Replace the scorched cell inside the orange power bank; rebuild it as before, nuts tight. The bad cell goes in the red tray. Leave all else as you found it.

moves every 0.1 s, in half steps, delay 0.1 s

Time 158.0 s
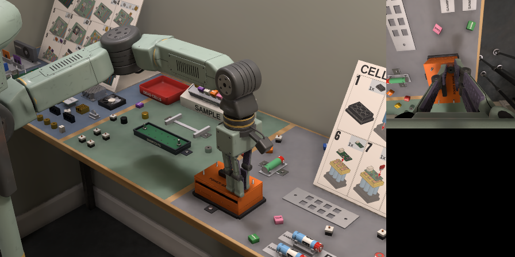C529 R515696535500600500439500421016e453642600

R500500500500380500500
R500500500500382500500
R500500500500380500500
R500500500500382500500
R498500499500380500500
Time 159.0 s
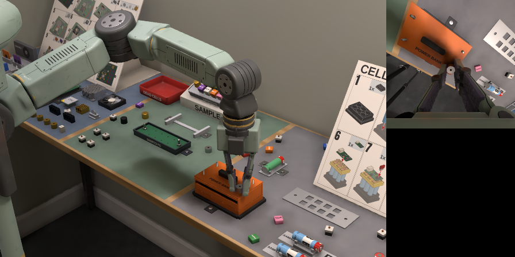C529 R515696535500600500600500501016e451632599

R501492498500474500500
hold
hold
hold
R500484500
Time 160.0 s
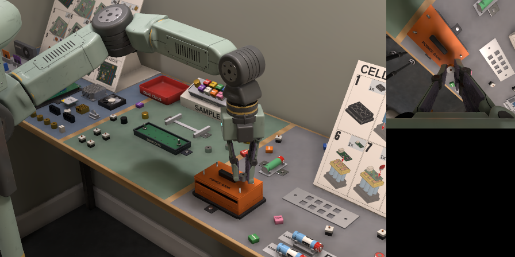C529 R519689540500600500600500494016e451632599

R561512563500568500500
R558522560501568498500
R547544549501570498500
R532564532501568498500
R522570521501568498500
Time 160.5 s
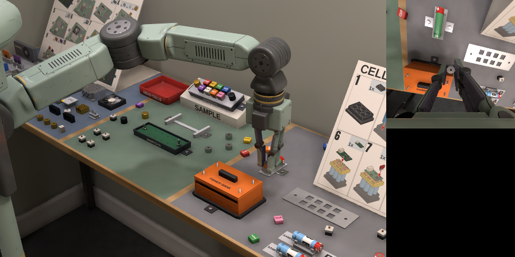C529 R534697555499600500576500435016e455641597

R514558514501562498500
R508546507501540498500
R504534501
R498518499500502500500
hold
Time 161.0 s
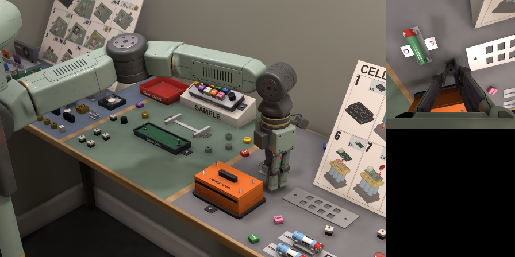C529 R536710557500600500548500412016e456648598

hold
hold
R500500500500500500511
hold
hold
hold
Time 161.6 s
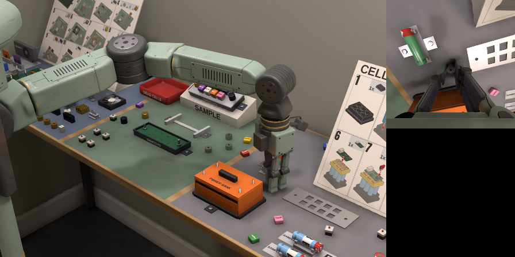C529 R536710557500600500547500412024e456648598

hold
hold
R500490500
R500470500
R496454499500516500500
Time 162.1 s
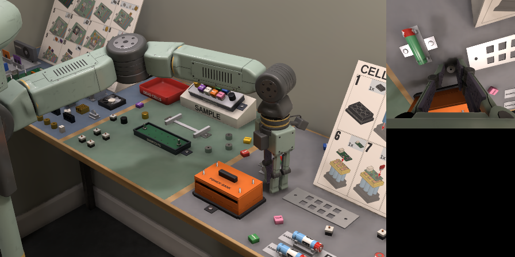C529 R536707557500600500547500412027e456646598

R486446497500546500500
R471442491500568500500
R454434486500576500500
R437446479500574500500
R422472475499576502500
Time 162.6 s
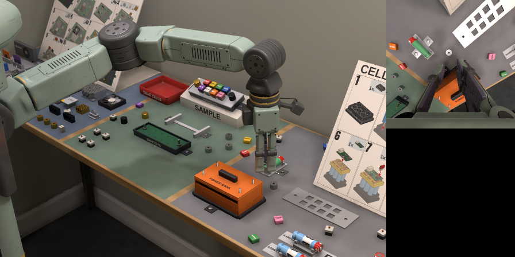C529 R527691554501600500491500400027e450639603

R422494475499576502500
R433500480499576502500
R450500485499566502500
R468502489499552502500
R483502493499532502500
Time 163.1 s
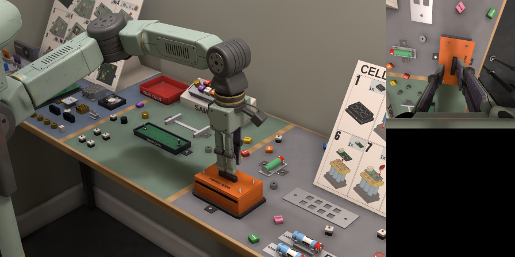C529 R511690549501600500433500426027e444639610

hold
hold
R500500500500500500500
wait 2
R500510500
R500520500e504516501
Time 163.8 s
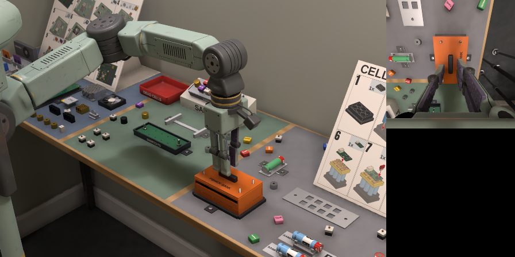C529 R510691549500600500429500430027e444640611

R500528500
R500528500
R500518500
hold
hold
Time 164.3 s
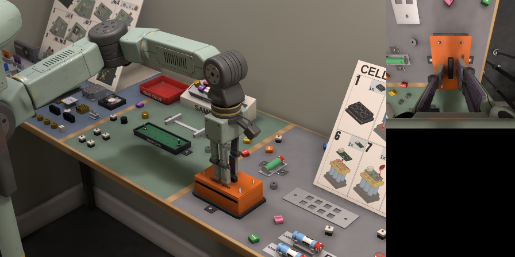C529 R510696549500600500429500430027e445643611

R500500500500500500473
hold
hold
hold
hold
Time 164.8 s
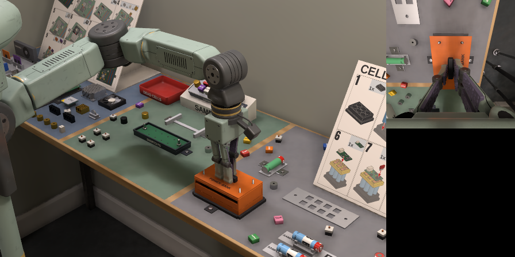C529 R510696549500600500429500430012e445643611

hold
hold
hold
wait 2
R500480500
R500460500
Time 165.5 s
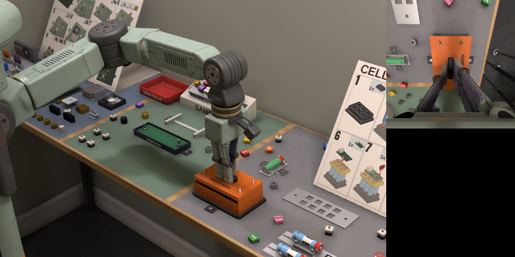C529 R510695549500600500429500430011e445642611

R500450500
R498452499
R500450500
R497452501
R489466511
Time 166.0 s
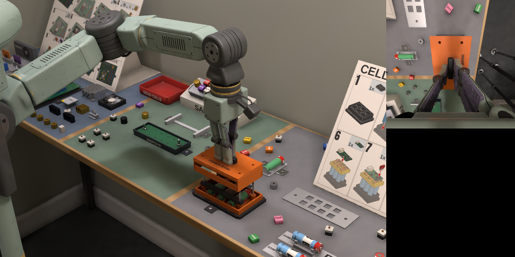C529 R509682549500600500429500430011e444636610

R479480522
R461496538
R448504550
R438508559
R432510563
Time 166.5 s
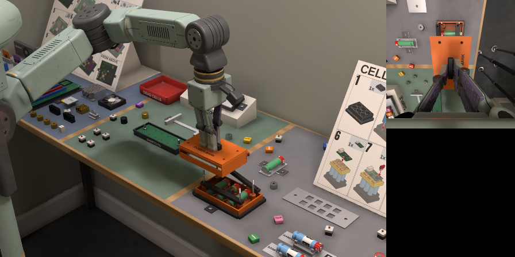C529 R498680560501600500429501430011e432635620

R432512563e430518552
R437518561
R450542549
R466564532
R483568517
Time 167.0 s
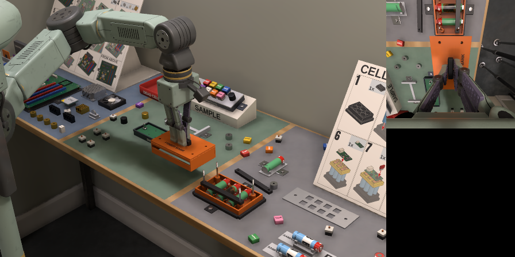C529 R483690574500600500429500430011e415642632

R489558511
R494546504
R497534501
R500518500
hold
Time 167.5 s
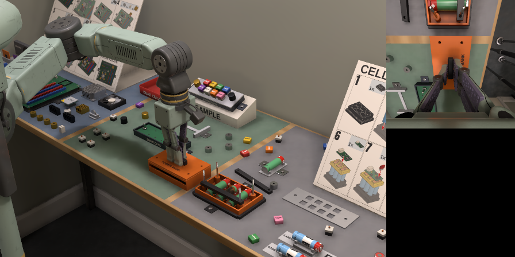C529 R482701575500600500429500430011e413648634

hold
R500496500
R500490500
R500482500
R500476500
R502470501
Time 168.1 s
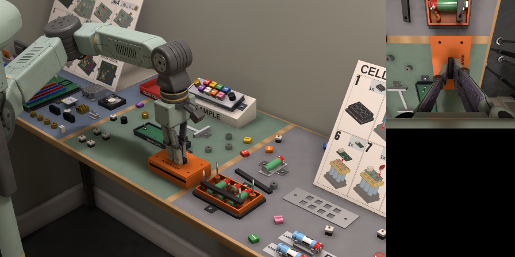C529 R482699575500600500429500430011e413646634

R500468500
R500470500
R500472500
R500478500
R500484500
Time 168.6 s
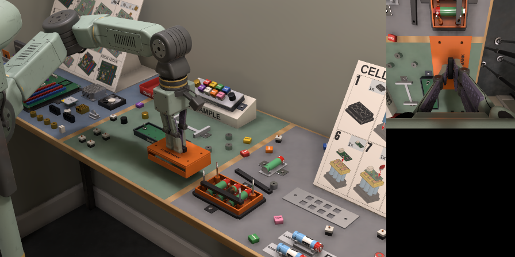C529 R482691575500600500429500430011e413642633

R500492500
hold
hold
R499470502486500499500
R500440504469500496500e469526518
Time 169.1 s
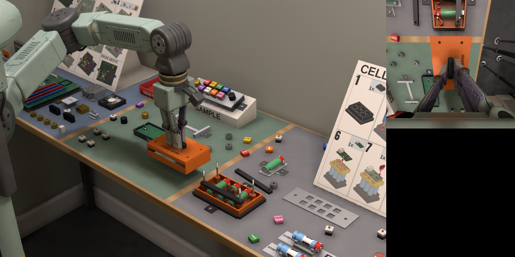C529 R482689575500600499429499430011e412642634

R499428508461500495500
R500434506461500495500
R500438504463500496500
R500442504463500496500
R500446506461500495500
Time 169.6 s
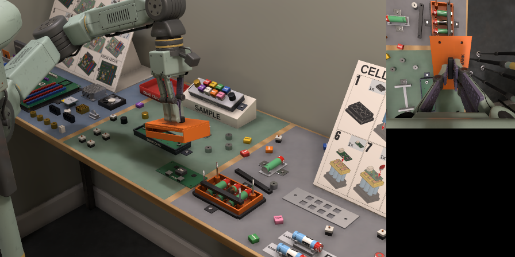C529 R482671577504593465428478434011e405650637

R500454506463500496500
R499472502477500497500
hold
hold
hold
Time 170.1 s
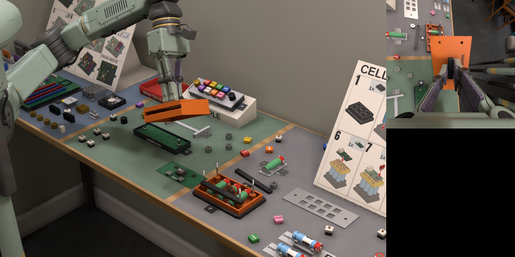C529 R482662578507584446428466439011e403655638

hold
hold
R499486502484500498500
R500472504469500496500
R500472506463500496500
R499478504461500495500
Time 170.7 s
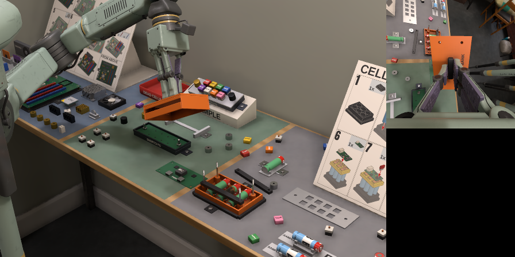C529 R482659578508575434427459445011e402661639

R500488504461500495500
R500494504465500497500
R499498502479500498500
hold
hold
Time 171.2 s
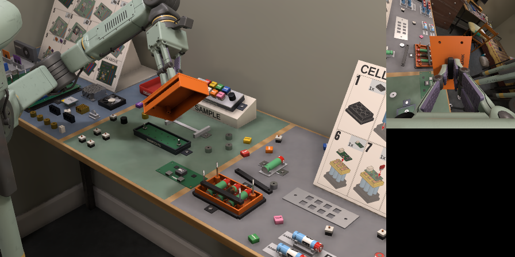C529 R481656579510553416426448458011e400673638

R500500500500500500500
R499502502502500501500
R491506507514500501500
R479510515531500504500
R469518524537500504500
